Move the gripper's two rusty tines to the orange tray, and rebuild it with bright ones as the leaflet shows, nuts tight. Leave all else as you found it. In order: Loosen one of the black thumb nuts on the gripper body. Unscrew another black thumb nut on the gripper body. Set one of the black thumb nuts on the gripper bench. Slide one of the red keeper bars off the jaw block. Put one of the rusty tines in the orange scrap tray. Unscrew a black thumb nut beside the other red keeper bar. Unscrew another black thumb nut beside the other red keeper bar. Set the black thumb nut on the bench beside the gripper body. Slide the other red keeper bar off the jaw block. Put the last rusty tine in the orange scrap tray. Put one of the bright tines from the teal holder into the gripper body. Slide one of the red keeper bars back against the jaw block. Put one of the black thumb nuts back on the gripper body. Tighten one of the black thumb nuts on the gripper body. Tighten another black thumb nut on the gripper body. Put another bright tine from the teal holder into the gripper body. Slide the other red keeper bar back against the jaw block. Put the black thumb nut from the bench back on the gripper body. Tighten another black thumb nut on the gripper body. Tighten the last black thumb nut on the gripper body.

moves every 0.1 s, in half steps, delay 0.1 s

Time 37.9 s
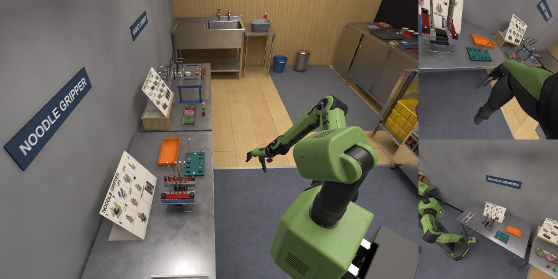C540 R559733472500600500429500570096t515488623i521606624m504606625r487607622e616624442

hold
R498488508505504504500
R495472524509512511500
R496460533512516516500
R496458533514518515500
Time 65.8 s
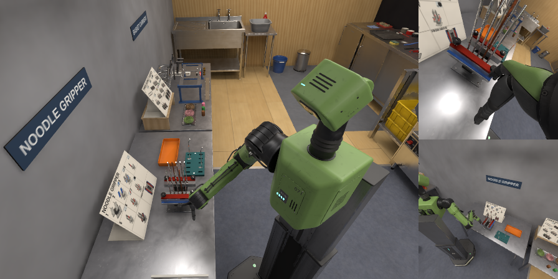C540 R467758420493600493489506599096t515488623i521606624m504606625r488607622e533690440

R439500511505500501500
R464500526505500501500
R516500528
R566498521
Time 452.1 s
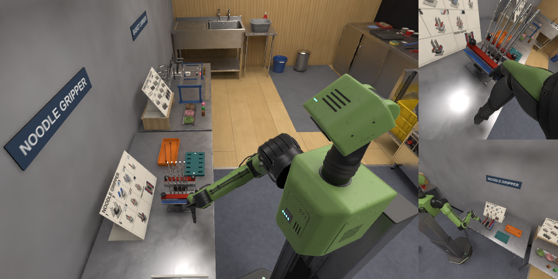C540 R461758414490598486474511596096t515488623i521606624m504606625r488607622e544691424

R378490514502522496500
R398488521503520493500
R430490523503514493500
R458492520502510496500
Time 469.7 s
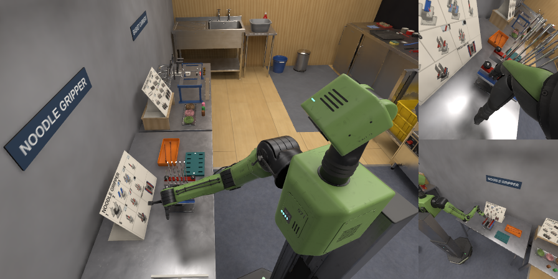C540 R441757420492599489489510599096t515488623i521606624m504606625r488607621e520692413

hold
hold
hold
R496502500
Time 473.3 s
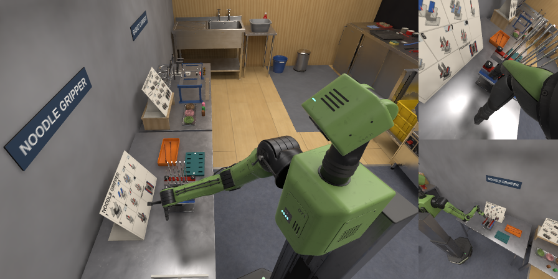C540 R439755414491598485486514598096t515488623i521606624m504607625r488607621e519692411

R478474416488492507500
R478474420488492507500
R484480433490492506500
R489484453491494505500
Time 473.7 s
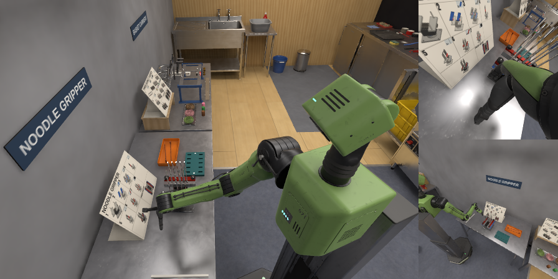C540 R434750398487596476479521596096t515488623i521606624m504607625r488607621e518694406

R492490467495496503500
R497494483
hold
R501500497500500500500
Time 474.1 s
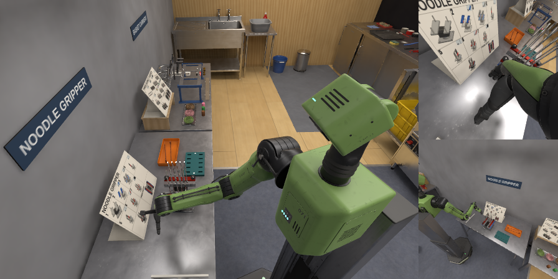C540 R434749395487596474478523595096t515488623i521606624m504607625r488607621e518695404

hold
R500502500
hold
hold
hold
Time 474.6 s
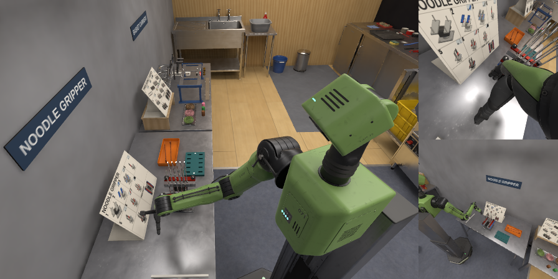C540 R434749395487596474478523595096t515488623i521606624m504607625r488607621e518695404

hold
hold
hold
hold
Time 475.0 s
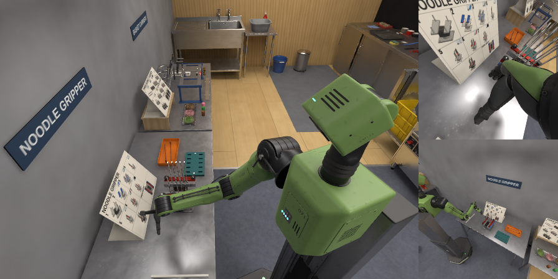C540 R434749395487596474478523595096t515488623i521606624m504607625r488607621e518695404

hold
hold
hold
hold
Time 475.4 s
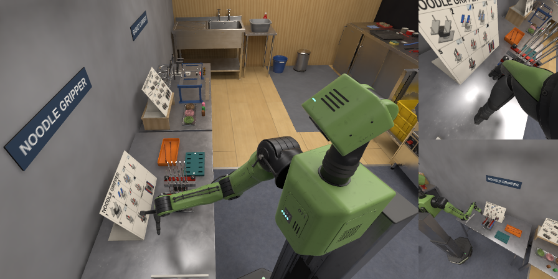C540 R434749395487596474478523595096t515488623i521606624m504607625r488607621e518695404

done
